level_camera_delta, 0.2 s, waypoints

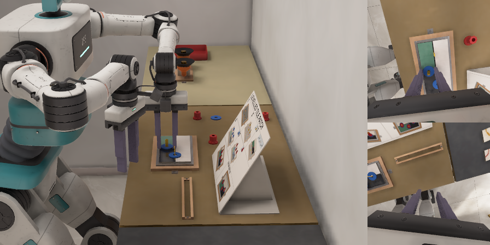R -153 711 1433, 0 100 0, -41 0 -91, 51. L -61 787 1713, 0 100 0, 100 0 1, 36. Base. Camera 822, 0 39 92, 100 1 0

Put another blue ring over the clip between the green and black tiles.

R500500500 L500503500500500500494 B500500500
